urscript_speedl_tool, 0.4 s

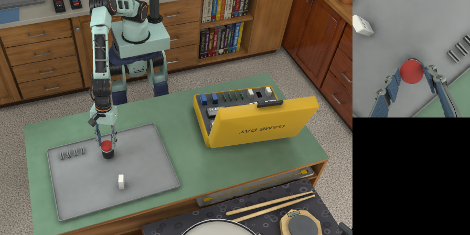R -269 1319 1049, -3 98 -17, -99 0 17, 49. Base. Camera 2294, 2 74 67, 100 -2 0

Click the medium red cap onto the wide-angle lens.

speedl(in_tool([-0.002, 0.000, 0.013, 0.00, 0.00, 0.00]), a=5)
rq_move(132)
set_base([0.000, 0.000, 0.000])
